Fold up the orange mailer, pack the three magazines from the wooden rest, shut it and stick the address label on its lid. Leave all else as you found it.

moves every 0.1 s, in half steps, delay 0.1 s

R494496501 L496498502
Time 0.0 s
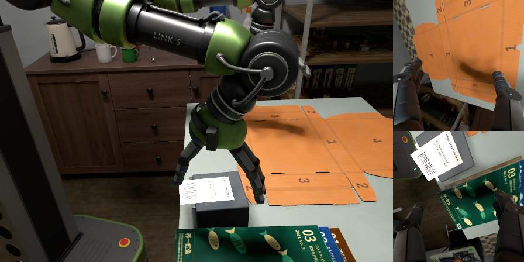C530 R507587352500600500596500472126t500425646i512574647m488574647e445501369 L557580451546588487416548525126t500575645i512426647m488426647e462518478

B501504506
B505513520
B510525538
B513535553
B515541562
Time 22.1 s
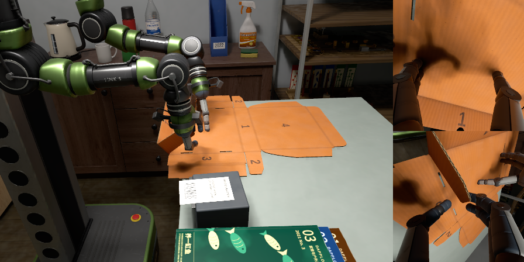C530 R499613435525578557519438576025t500478645i512521646m488521646e405552417 L500627489500600501527501404126t500575646i512426646m488425646e413552525

R595506462509536509500
R596510451504532509500
R600514440498528510500
R603518427493524510500
R606522419489520510500
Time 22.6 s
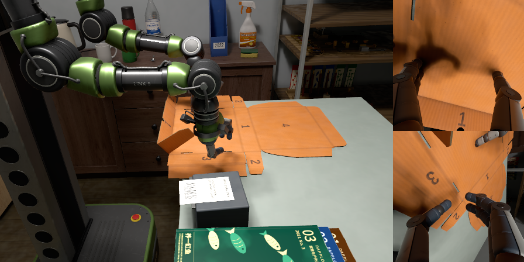C530 R519615425533578554540437567025t500478645i512521646m488521646e425549414 L500627489500600501527501404126t500575646i512426646m488425646e413552525

R606522415486518509500
R601522418486516509500 Lm500503501
R571514440489512505500
R539506466493508503500
Li500503501
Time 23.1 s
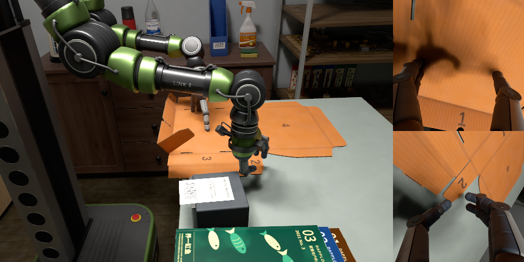C530 R537619411534583545550444566025t500478645i512521646m488521646e445541410 L500627489500600501527501404126t500575646i512425646m488426646e413552525

hold
hold
R501500502
hold
hold
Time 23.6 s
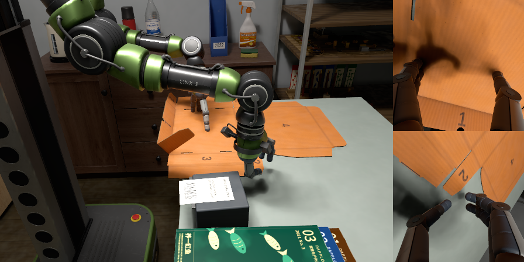C530 R539620409534584543552445566025t500478645i512521646m488521646e447540410 L500627489500600501527501404126t500575646i512426646m488426646e413552525

R502522504
R502540510 L491522504t500491503
R502540523
R502522532
R500490533 Lm500504502
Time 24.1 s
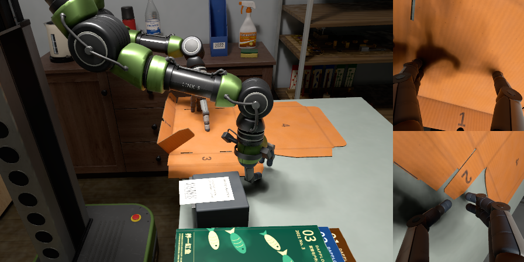C530 R540624411534584543551445566023t500480645i512521646m488521646e450538410 L500627489500600501527501404126t500575645i512426646m488425646e413552525

R499468531t500497501
R498452529 Li500503502
R495442531503498501500
R491432542511488495500t500505499 Li500504502
R489424556521478488500t500506499
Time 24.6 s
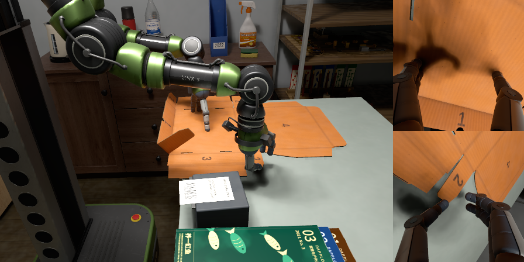C530 R540615415535583543550445567031t500473646i512521646m488521646e446541412 L500627489500600501527501404126t500574646i512425646m488425646e413552525

R487424572530470484500t500508499 Li500505502m500505502
R489428585533468485500 Lt500494503m500505502
R491446599526468490500t500506500 Lt500495503i500505502m500505502
R497466612515468495500 Lm500505502
R500490617504466500500t500498502 Lt500496502i500505501m500505502
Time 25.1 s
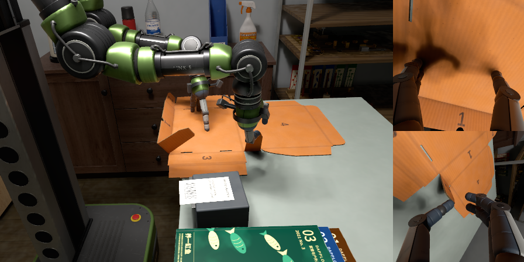C530 R538602432530572562531431565022t500482645i512521646m488521646e441543414 L500627489501600501527500404126t500573647i512426647m488426647e413552525

R502502612496466502500t500498501
R499524606495468503500t500497500
R498542600496474502500t500497500 Lm500504501
R498562589498480501500 Lt500496501
R500576580498486501500t500498500
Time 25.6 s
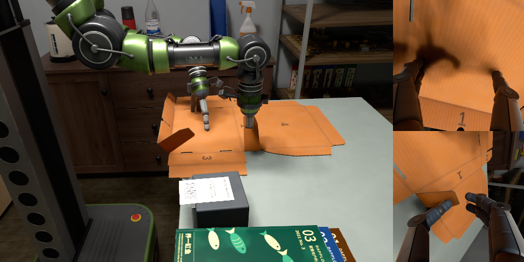C530 R538606453516574565518433572025t500479645i512521646m488521646e448540421 L500627490500600501526500404126t500574646i512427647m488427647e413552525

R499590564
R501592548500496500500 Li500503501
R500570529
R499534512500502500500
R499484494492508502500t500498501 Lt500497501m500503501
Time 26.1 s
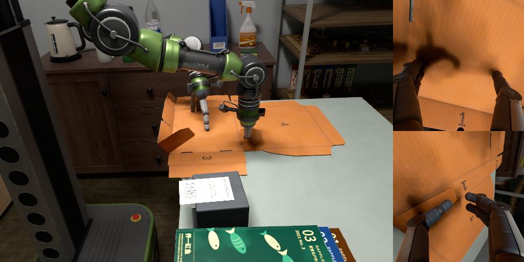C530 R538621462514574566515433572022t500482644i512521646m488521646e455535425 L500627489500600501526501404126t500574646i512427646m488426647e413552525

R500450480484516503500t500495502
R501426460478522506500t500495502 Li500503502
R501422446478524506500t500499500
R500442453485518505500
hold
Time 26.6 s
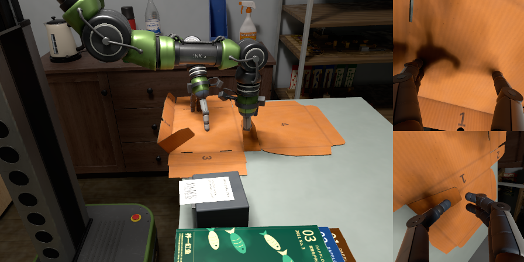C530 R538610455519582554526442577026t500477646i512521646m488521646e449539425 L500627489500600501526501404126t500574645i512426647m488426646e413552525

R500488487t500501500 Lt500498502
Li500503501m500503502
hold
Lt500498501
Li500502501
hold
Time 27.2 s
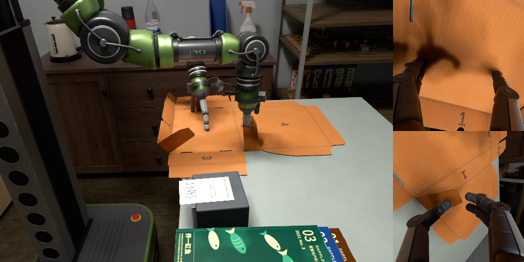C530 R538608453519583553528444578025t500478646i512521646m488521646e449539424 L500627489500600501526501404126t500574646i512426647m488426647e413552525

R501502497
Lt500499500
Li500502500m500502500
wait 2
R458496500 L492488502t500496501i500503501m500503501
R418494499497496499500t500497500i500503500m500503500 L490458502508504503500t500489504i500508503m500508503
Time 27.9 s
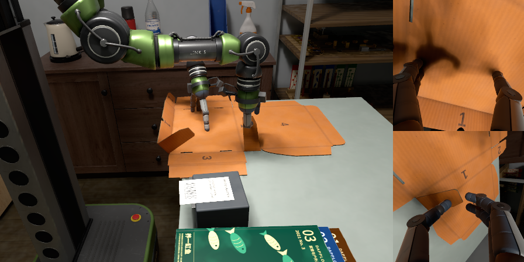C530 R538608453519583553528444578025t500478646i512521646m488521646e448539424 L500627490500600501526501404126t500575645i512427647m488427647e413552525

R406502502492482497500 L481442511513520499500t500478506i500516505m500516505
R424508507483464492500t500496500i500504500m500504500 L473438522514540493500t500469505i500523505m500523505
R445518510476452491500t500496500i500504500m500504500 L462450533517554490500t500474503i500520504m500520504
R458526513473444489500t500496500i500504500m500504500 L460460537517562490500t500514495i500491496m500491496
R465528514472442491500t500496500i500505500m500504500 L461466540519564489500t500518494i500487495m500487495
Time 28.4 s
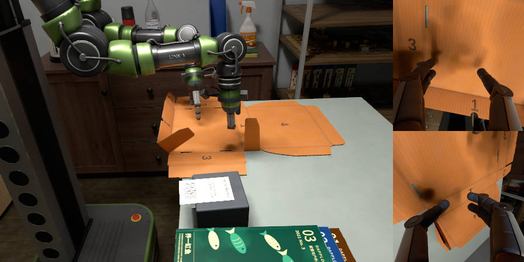C530 R524610454513587548511450586034t500474646i512525646m488525647e435546424 L496617493504600509506509401078t500544652i512449652m488449652e409552526

R467528513472442491500t500497500m500504500 L461470538517564490500
R467526513470442492500t500495500i500505500m500505500 L461472538517564490500i500496497m500496497
R464528513470442492500 L460474537517564490500t500498499i500501499m500501499
R464526513470442492500t500495500i500505500m500505500 L460476537519564489500t500496499i500503499m500503499
R464526513470444492500 L458480537519564489500t500496500i500504500m500504500
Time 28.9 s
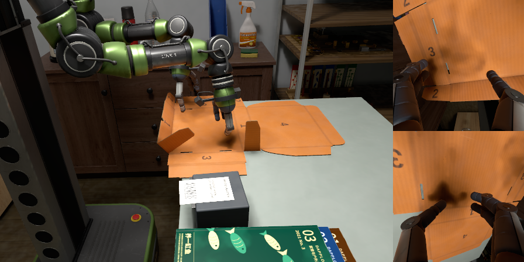C530 R517616456501595530468471590047t500467646i512532646m488532647e429547427 L488611502520597516460523411107t500561646i512437647m488437647e399552528

R465526514468444493500t500495500i500506500m500505500 L459484539518562487500t500495500i500504500m500504500
R465528514469444495500i500504500 L461486538516562488500t500495500i500505500m500504500
R465526514467444496500t500496500i500504500m500504500 L461488540517562490500t500495500m500504500
R466526512469448495500 L461490538517564490500t500495500i500504500m500508500
R475530507476462496500 L461492538519564489500t500495500i500505500m500504500
